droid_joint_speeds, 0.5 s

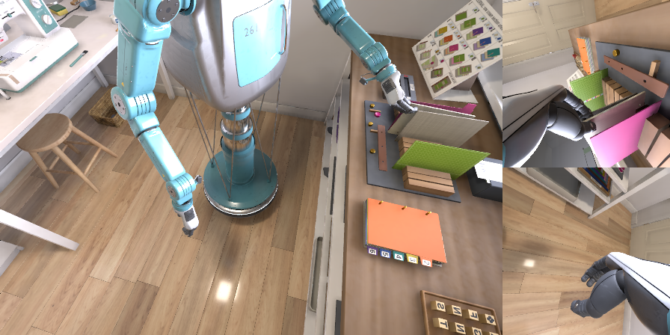R joints -23 18 7 80 2 -48 7, 145 -444 619, -51 -21 -84, 86 -24 -46, 40, tips 15 19 125, 21 74 125, 4 75 126. L joints 10 44 -27 99 4 -20 -31, 545 325 899, 78 42 -47, -47 88 0, 0, tips 16 -40 124, 22 -52 125, 5 -53 125. Torso joints 380. Base. Camera 543 -504 1464, -37 41 -84, 74 67 0

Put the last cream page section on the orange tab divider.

[0.00, 0.00, 0.00, 0.00, 0.00, 0.00, 0.00, 0.58, 0.000, 0.000, 0.000, 0.000, 0.000, 0.000, 0.000, 0.000, 0.000, 0.21, 0.39, 0.01, 0.54, 0.38, -0.49, 0.07, 1.00, 0.000, 0.000, 0.000, 0.000, 0.000, 0.000, 0.000, 0.000, 0.000, 0.000, 0.000, 0.000, 0.000]
